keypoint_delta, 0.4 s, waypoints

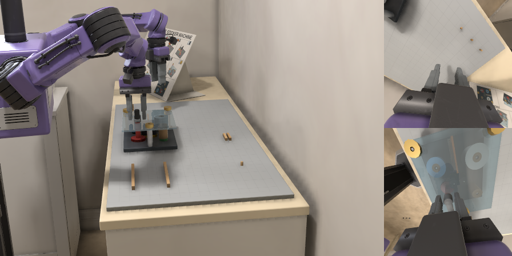R -180 467 1522, 1 100 -5, 100 -1 7, 31. L -134 431 1857, 0 100 0, -62 0 79, 39. Base. Camera 574, -1 32 95, 100 2 0

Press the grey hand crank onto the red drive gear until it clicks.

R500481494500500510500500510 L500500500
